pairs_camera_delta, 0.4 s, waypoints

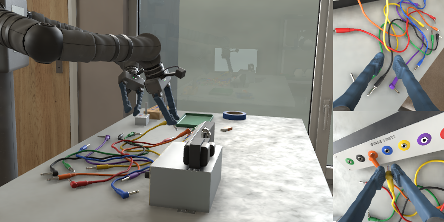R 20 27 1335, 33 87 36, -33 47 -82, 12. L -127 -4 1505, 7 79 -60, -79 -33 -52, 19. Camera 388, 2 -98 -18

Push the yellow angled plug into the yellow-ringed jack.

R: position x=+7 y=+8 z=-32 rotation rx=-15.4 ry=+4.0 rz=-4.1 grip=-12 | L: position x=-45 y=+12 z=+21 rotation rx=+4.4 ry=+17.9 rz=-8.0
